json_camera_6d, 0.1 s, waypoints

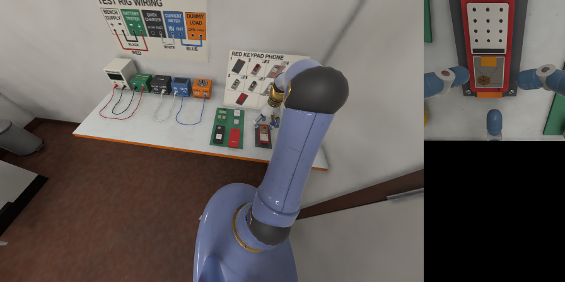R 276 -84 750, 0 56 83, -78 -52 35, 53, tips 0 -37 139, 28 16 134, -28 16 134. Base. Camera 618, 0 -57 -82
{"arm": {"position": [0.276, -0.084, 0.750], "rotation": [-0.627, 0.646, -0.435, -0.779, -0.519, 0.352], "gripper": 0.053, "thumb": [0.000, -0.037, 0.139], "index": [0.028, 0.016, 0.134], "middle": [-0.028, 0.016, 0.134]}, "base": [0.000, 0.000, 0.000]}

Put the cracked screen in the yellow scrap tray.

{"arm": {"position": [0.281, -0.078, 0.753], "rotation": [-0.627, 0.640, -0.444, -0.779, -0.511, 0.364], "gripper": 0.043, "thumb": [0.000, -0.031, 0.138], "index": [0.023, 0.013, 0.131], "middle": [-0.023, 0.013, 0.131]}, "base": [0.000, 0.000, 0.001]}
